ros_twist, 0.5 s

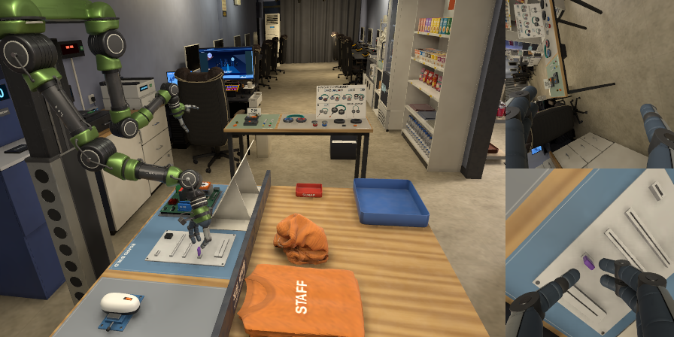R 578 -236 894, -16 0 -99, -78 62 12, 24, tips 0 -21 146, 12 20 147, -12 20 146. L 265 635 1122, 32 71 -62, -25 -57 -78, 126, tips 0 75 145, 12 -74 147, -12 -74 147. Base. Camera 987 -1220 1624, -18 90 -39, 98 17 -5

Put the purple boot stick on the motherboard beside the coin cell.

right_twist: {linear: {x: 0.001, y: 0.002, z: -0.052}, angular: {x: 0.01, y: -0.01, z: 0.00}}
right_gripper: {position: 0.024}
right_thumb: {thumb_x: 0.000, thumb_y: 0.000, thumb_z: 0.000}
right_index: {index_x: 0.000, index_y: 0.000, index_z: 0.000}
right_middle: {middle_x: 0.000, middle_y: 0.000, middle_z: 0.000}
left_twist: {linear: {x: 0.000, y: 0.000, z: 0.000}, angular: {x: 0.00, y: 0.00, z: 0.00}}
left_gripper: {position: 0.126}
left_thumb: {thumb_x: 0.000, thumb_y: 0.000, thumb_z: 0.000}
left_index: {index_x: 0.000, index_y: 0.000, index_z: 0.000}
left_middle: {middle_x: 0.000, middle_y: 0.000, middle_z: 0.000}
cmd_vel: {linear: {x: 0.000, y: 0.000}, angular: {z: 0.000}}
